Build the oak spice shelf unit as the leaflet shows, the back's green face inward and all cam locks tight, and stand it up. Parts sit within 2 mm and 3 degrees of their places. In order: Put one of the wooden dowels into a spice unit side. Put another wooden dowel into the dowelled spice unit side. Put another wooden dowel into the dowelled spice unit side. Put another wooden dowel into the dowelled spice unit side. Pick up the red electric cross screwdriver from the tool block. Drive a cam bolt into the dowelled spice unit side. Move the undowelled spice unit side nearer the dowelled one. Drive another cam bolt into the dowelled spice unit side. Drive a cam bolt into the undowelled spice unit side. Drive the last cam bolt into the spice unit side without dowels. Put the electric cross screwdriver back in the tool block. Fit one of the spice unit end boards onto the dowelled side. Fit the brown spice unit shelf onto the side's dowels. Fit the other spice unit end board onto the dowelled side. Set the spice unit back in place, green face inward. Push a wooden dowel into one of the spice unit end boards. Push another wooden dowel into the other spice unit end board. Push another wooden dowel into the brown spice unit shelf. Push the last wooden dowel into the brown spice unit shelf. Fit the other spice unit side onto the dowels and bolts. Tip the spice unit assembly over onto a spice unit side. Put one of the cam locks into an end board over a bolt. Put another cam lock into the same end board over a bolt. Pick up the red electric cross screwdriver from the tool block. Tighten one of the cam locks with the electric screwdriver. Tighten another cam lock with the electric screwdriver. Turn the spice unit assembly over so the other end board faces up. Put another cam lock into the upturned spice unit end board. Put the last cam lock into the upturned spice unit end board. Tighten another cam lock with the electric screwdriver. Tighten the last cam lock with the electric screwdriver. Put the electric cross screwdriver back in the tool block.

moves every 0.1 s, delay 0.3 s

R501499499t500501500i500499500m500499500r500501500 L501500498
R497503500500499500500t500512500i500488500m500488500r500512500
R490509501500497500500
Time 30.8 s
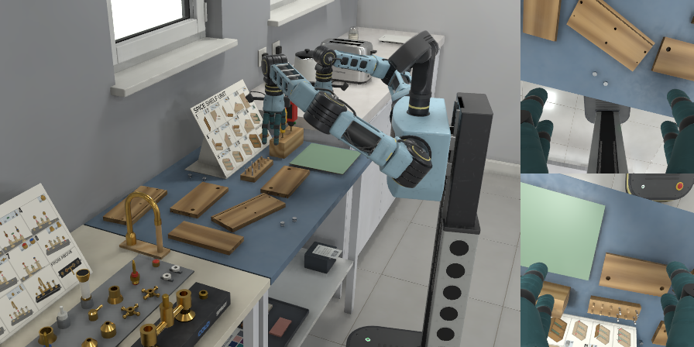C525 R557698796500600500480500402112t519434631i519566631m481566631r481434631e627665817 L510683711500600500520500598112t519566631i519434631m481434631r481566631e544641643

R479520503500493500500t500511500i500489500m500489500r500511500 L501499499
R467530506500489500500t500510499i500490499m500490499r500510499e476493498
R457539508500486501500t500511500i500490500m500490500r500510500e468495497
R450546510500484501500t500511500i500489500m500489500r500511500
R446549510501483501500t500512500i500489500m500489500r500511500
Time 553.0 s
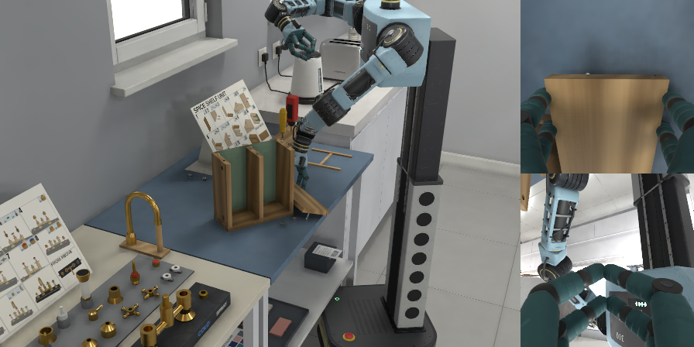C525 R542641795553555435578497562000t519491629i519503627m481506628r481493628e569613883 L524753759470594485584534542104t519559631i519439632m481439632r481560632e555659705

Rt500520489i500473482m500473482r500527482
Rt500527484i500465472m500466472r500534472
Rt500519489i500474480m500472479r500528479
Rt500513494i500482488m500480487r500520487
Rt500506498i500490495m500489494r500511494
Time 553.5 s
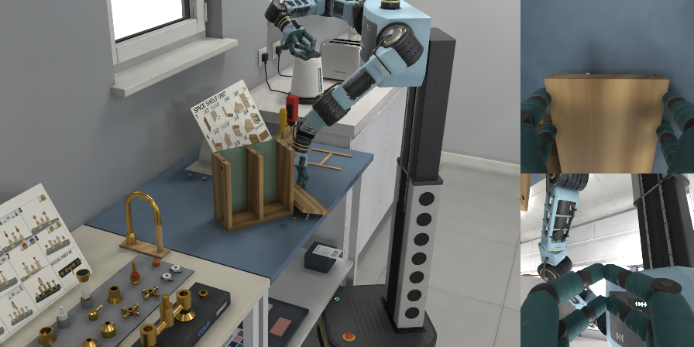C525 R542641795553555435578497562000t519493627i519502626m481504627r481495627e569613883 L524753759470594485584534542104t519559631i519439632m481439632r481560632e555659705

Rt500500501i500499500m500498499r500502499
Rt500496502i500506502m500504502r500496502
Ri500505502m500504502
hold
Rt500510495i500486492m500486492r500515492
Rt500522488i500471480m500470479r500530480
Rt500526483i500466472m500466471r500534472
Rt500518490i500475482m500473481r500526481
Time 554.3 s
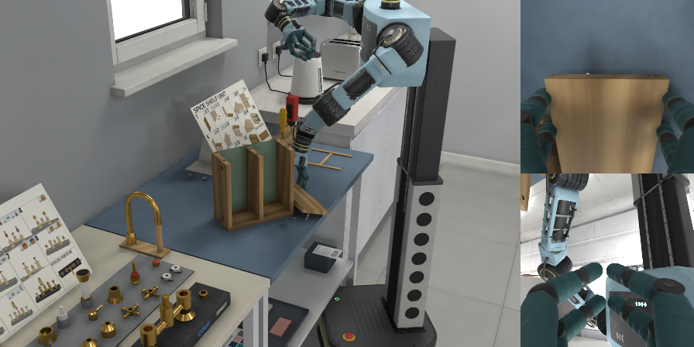C525 R542641795553555435578497562002t519488630i519507628m481508629r481491629e569613883 L524753759470594485584534542104t519559631i519439632m481439632r481560632e555659705

Rt500512494i500483489m500482488r500518488 L501501498
Rt500505498i500492496m500490495r500509495 L501499499i500557497r500447498
Rt500499501i500501501m500499500r500499500 L502497499
Rt500496502i500505502m500504502r500496502 L503496500
Ri500505502 L505494501
Ri500503501 L507492502
Rt500510495i500486492m500485492r500515492 L509491503
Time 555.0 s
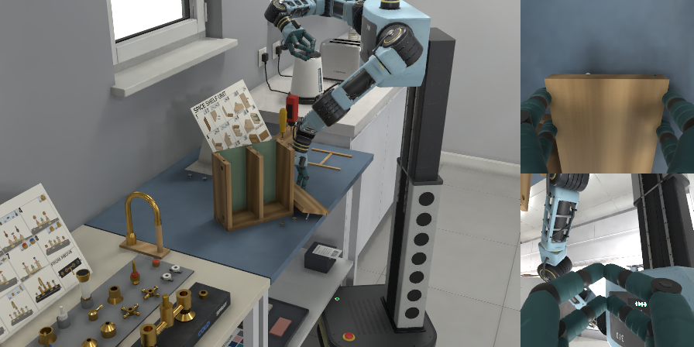C525 R542641795553555435578497562000t519491629i519504627m481506628r481493628e569613883 L524752759470594485584534542104t519559631i519439632m481440632r481560632e555659704

Rt500522487i500471479m500470479r500530479 L510490504
Rt500525483i500467472m500466471r500534472 L510491504
Rt500518489i500476482m500474480r500526481 L509491503500500499500
Rt500511494i500484490m500482488r500518489 L507492502500500498500
Rt500505498i500492496m500491495r500510495 L505494501501500497500e496496501
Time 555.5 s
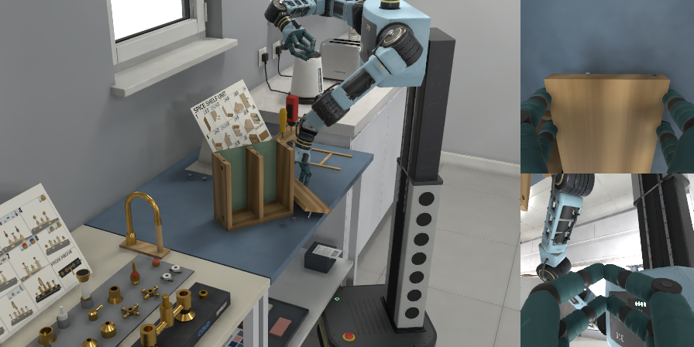C525 R542641795553555435578497562000t519492628i519502626m481504627r481494627e569613883 L527749760469594486584534542104t519559631i519439632m481440632r481560632e554659703

Rt500498501i500502501m500500501r500500501 L503496501501500497500
Rt500496502i500506503m500504502r500496502 L502497500501500496500
L502497500500500496500
L503496500500500496500
Rt500510496i500486493m500485492r500515492 L503496500500500496500
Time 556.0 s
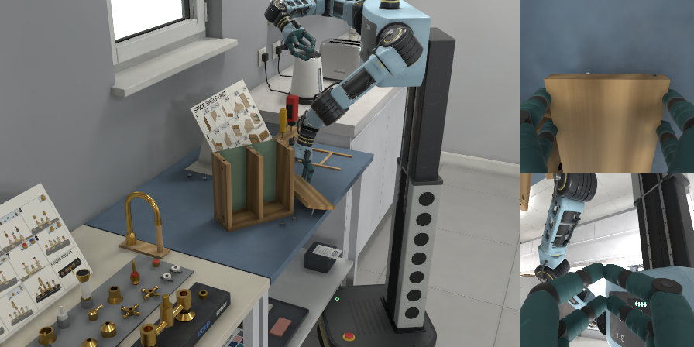C525 R542641795553555435578497562000t519490629i519504627m481506628r481493628e569613883 L529747762472595487585531542104t519559631i519439632m481440632r481560632e554658702

Rt500522488i500471479m500470479r500530479 L503497500501500496500
Rt500526484i500466472m500466472r500534472 L502497500501500496500
Rt500518489i500475481m500474480r500526480 L502497500501500496500
Rt500512494i500483489m500482488r500518488 L503497500501500496500
Rt500505498i500492496m500490495r500509495 L503497500501500496500
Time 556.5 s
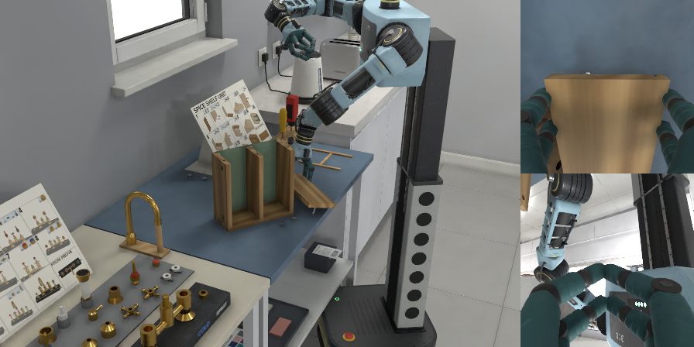C525 R542641795553555435578497562000t519493628i519502626m481504627r481495627e569613883 L530746762477597489587525543104t519559631i519439632m481440632r481560632e553657701

Rt500499501i500501501m500499500r500500501 L503497500
Rt500496502i500505503m500504502r500496502 L502497500501500497500
Ri500505502 L502497500501500496500
L502497500501500496500
Rt500510495i500486492m500485492r500515492 L503496500501500496500
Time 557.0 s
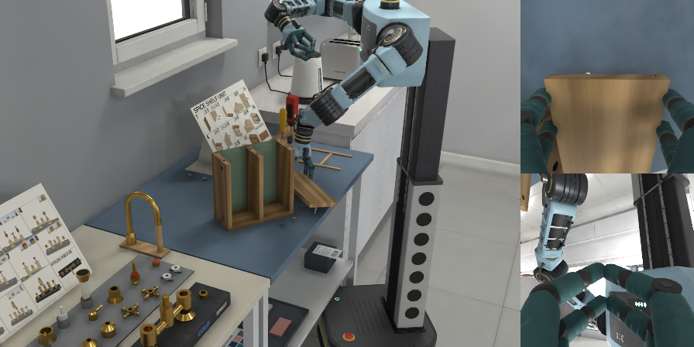C525 R542641795553555435578497562000t519491629i519504627m481506628r481493628e569613883 L530746762482598492588520543104t519559631i519439632m481440632r481560632e553657700

Rt500522487i500471479m500470479r500530479 L503496500501500496500
Rt500526483i500466472m500466471r500534472 L503497500501500496500
Rt500518489i500475481m500474480r500526480 L502497500500500496500
Rt500512494i500483489m500482488r500518488 L502497499500500497500
Rt500505498i500492496m500491495r500510495 L502497500501500497500
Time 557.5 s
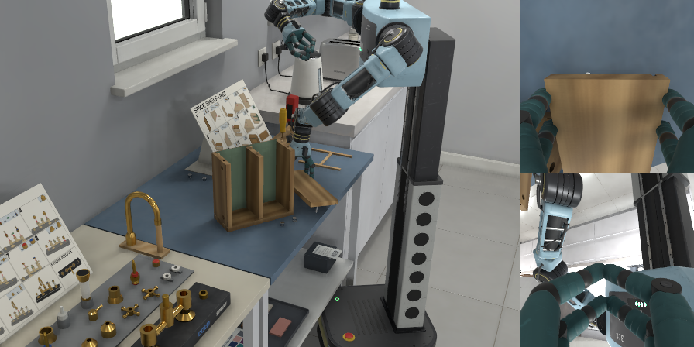C525 R542641795553555435578497562000t519493628i519502626m481504627r481494627e569613883 L531745763488599494589514544104t519559631i519439632m481440632r481560632e553657699

Rt500499501i500501501m500500499r500500501 L502497500501500497500
Rt500496502i500505503m500504502r500496502 L503497500501500496500
Ri500505502 L503497499501500496500
Ri500503501 L503497499501500496500
Rt500510495i500486492m500485492r500515492 L503497500501500496500
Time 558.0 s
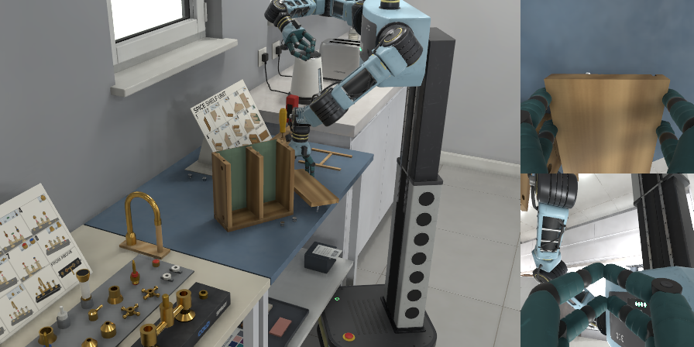C525 R542641795553555435578497562000t519491629i519504627m481506628r481493628e569613883 L532744763492600496589509544104t519559631i519439632m481440632r481560632e553657698

Rt500522487i500471479m500470479r500530479 L502497500501500496500
Rt500525483i500467472m500466471r500534472 L502497500501500496500
Rt500518489i500475481m500474480r500526480 L502497500
Rt500511494i500484489m500482488r500518488 L502497500500500497500
Rt499505498i500492496m500490495r500509495
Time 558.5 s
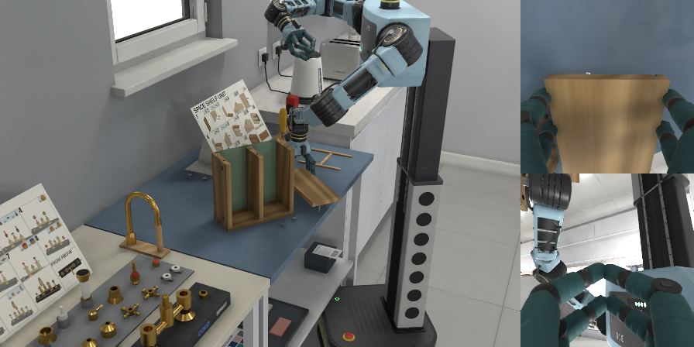C525 R542641795553555435578497562000t519493628i519502626m481504627r481495627e569613883 L532744764498600499590502544104t519559631i519439632m481440632r481560632e553657697

Rt500498501i500502501m500499500r500500501
Rt500496502i500506503m500504502r500496502
Rt500496502
Rt500502499i500497498m500496497r500504497
Rt500515492i500479486m500478486r500522486
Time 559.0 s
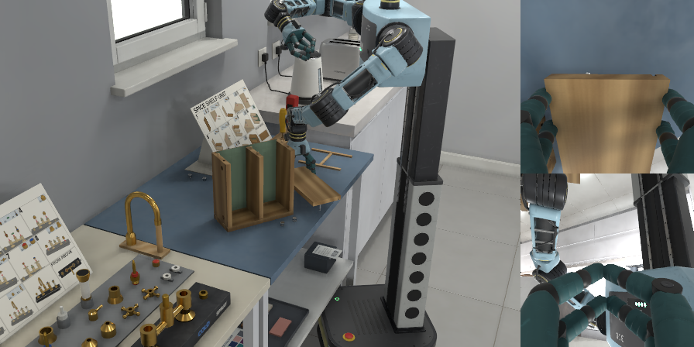C525 R542641795553555435578497562000t519491629i519504627m481506628r481493628e569613883 L533743764501600500590499544104t519559631i519439632m481440632r481560632e553656697

Rt500526484i500466473m500466473r500534473
Rt500523485i500470475m500468473r500532474
Rt500516490i500478484m500476482r500525482
Rt500510494i500486491m500483489r500517489
Rt500504499i500495497m500492496r500508496
Rt500498502i500504502m500502501r500499501
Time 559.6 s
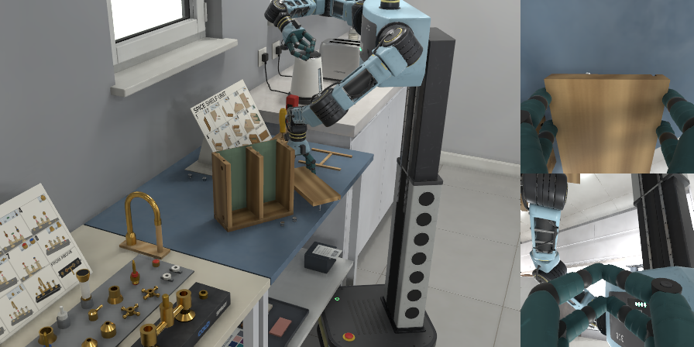C525 R542641795553555435578497562000t519491628i519502625m481504627r481494627e569613883 L533743764501600500590499544104t519559631i519439632m481440632r481560632e553656697

Rt500496502i500507503m500504502r500496502
hold
Rt500505498i500495498m500494497r500506497
Rt500517491i500477486m500477485r500523485
Rt499526483i500465472m500465471r500535472
Rt500520487i500472478m500471477r500529478
Rt500514493i500480487m500479486r500521487 Lt500463502r500448498
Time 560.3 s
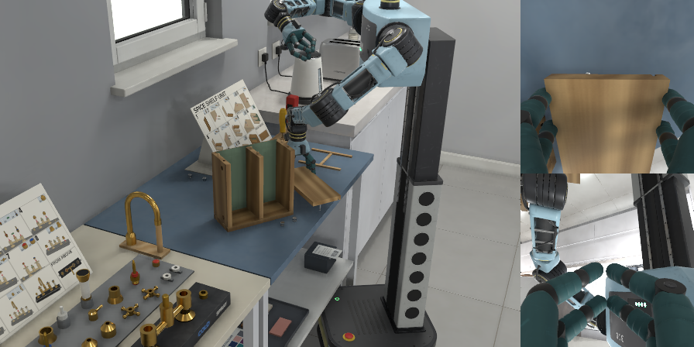C525 R542641795553555435578497562000t519491629i519505627m481506628r481493627e569613883 L533743764501600500590499544104t519559631i519439632m481440632r481560632e553656697

Rt500507497i500489494m500487493r500513493
Rt500501500i500498499m500496498r500504499
Rt500495502i500506502m500504502r500496502
Ri500506502m500504502r500496502
hold
Rt500511495i500485492m500484491r500516491
Rt500523487i500470479m500469478r500531478
Rt500526484i500466473m500466472r500534472
Rt500519489i500474481m500473479r500527480
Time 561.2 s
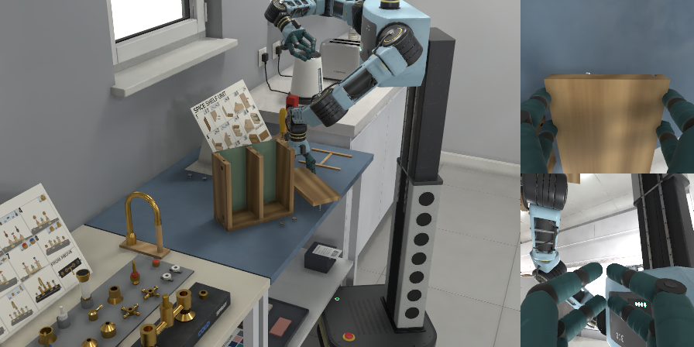C525 R542641795553555435578497562003t519488630i519508628m481508629r481491629e569613883 L533743764501600500590499544104t519559631i519439632m481440632r481560632e553656697

Rt500513493i500482489m500480487r500519487
Rt500507497i500491495m500489493r500511494
Rt499500500i500500501m500498499r500502499
Rt500496502i500506503m500504502r500496502
hold
Rt500498501
Rt500507497i500491495m500490495r500510495
Rt500519490i500475483m500474483r500526483
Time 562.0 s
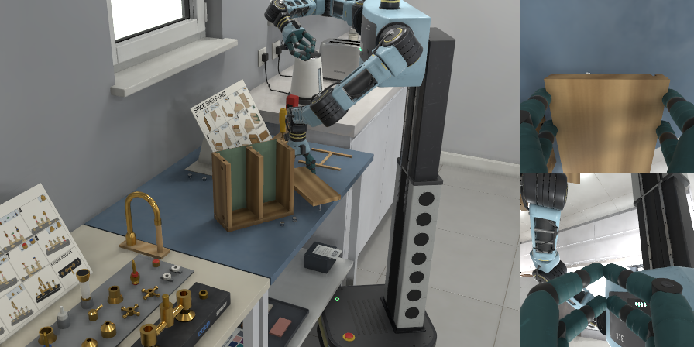C525 R542641795553555435578497562000t519489629i519505628m481507628r481492628e569613883 L533743764501600500590499544104t519559631i519439632m481440632r481560632e553656697

Rt500526483i500465471m500465471r500535471
Rt500520488i500473479m500472478r500529478
Rt500513493i500481488m500480486r500521487
Rt500507497i500489494m500488493r500512493
Rt500501500i500498500m500497499r500503499
Rt500496502i500505502m500504502r500496502
Ri500505502r500496502
hold
Rt500507497i500491496m500490495r500510495
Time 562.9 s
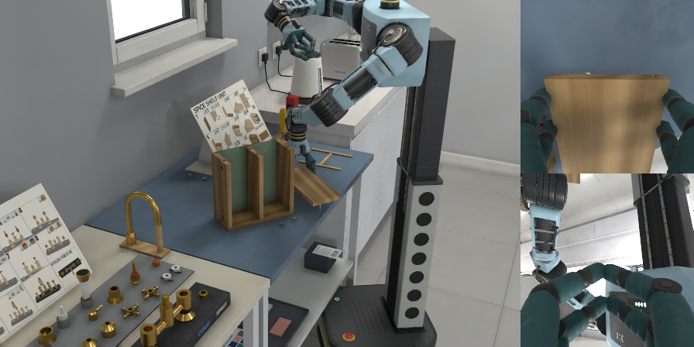C525 R542641795553555435578497562000t519492629i519503626m481505627r481494627e569613883 L533743764501600500590499544104t519559631i519439632m481440632r481560632e553656697

Rt500519490i500475484m500474483r500526484
Rt500526483i500465472m500465471r500535472
Rt500520488i500472479m500472478r500529479
Rt500514493i500481487m500480486r500521486
Rt499507497i500489494m500488493r500512493
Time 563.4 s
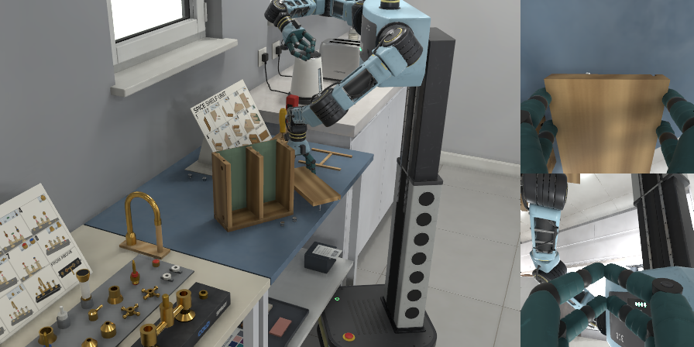C525 R542641795553555435578497562000t519492628i519503627m481505627r481494627e569613883 L533743764501600500590499544104t519559631i519439632m481440632r481560632e553656697

Rt499501500i500498499m500497499r500503499
Rt500496502i500505502m500504502r500496502
Ri500505502r500496502
Rr500497501
Rt500506497i500493496m500492496r500508496
Rt500518490i500476485m500475484r500525484
Rt500526483i500465472m500464471r500536472
Rt500521487i500472478m500470477r500530477
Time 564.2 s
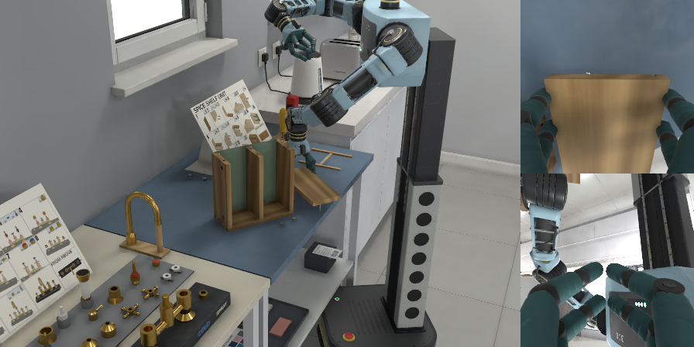C525 R542641795553555435578497562002t519489630i519507628m481508629r481491629e569613883 L533743764501600500590499544104t519559631i519439632m481440632r481560632e553656697

Rt500514492i500480486m500478485r500522485
Rt500508496i500488493m500486492r500514492
Rt500501500i500497499m500495498r500505498
Rt500496502i500505503m500504502r500496502
Ri500505503
Ri500504502
Rt500505498i500495497m500493497r500507497
Rt500517491i500478485m500477485r500524486
Rt499526484i500466472m500465472r500535473 Lt500463501r501449498
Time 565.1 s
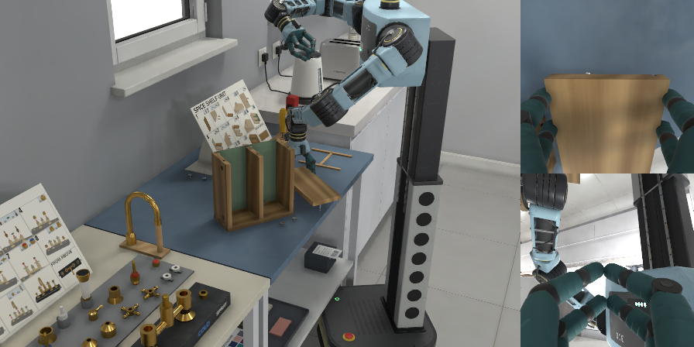C525 R542641795553555435578497562000t519489630i519505628m481507629r481492629e569613883 L533743764501600500590499544104t519559631i519439632m481440632r481560632e553656697

Rt499521487i500471477m500469476r500531476
Rt500515492i500479485m500477484r500523484
Rt500508496i500487492m500485491r500515491
Rt500502499i500496498m500494497r500506497
Rt500496502i500505502m500503501r500496501
Rt500496502m500503501
Ri500504502r500497501
Rt500507497i500491496m500490495r500510495
